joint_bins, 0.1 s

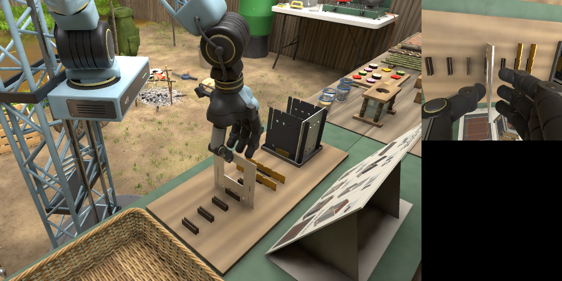R joints 80 29 54 126 -23 37 -61, 503 -253 176, 10 13 -99, 64 75 16, 17, tips 0 -21 176, 30 19 178, 0 19 178, -30 18 178. Torso joints 503. Camera 493 -876 610, -6 83 -55, 100 8 1

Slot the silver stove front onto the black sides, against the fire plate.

125 130 125 128 126 126 130 13 128 129 128 128 127 128 128 127 128 128 127 128 128
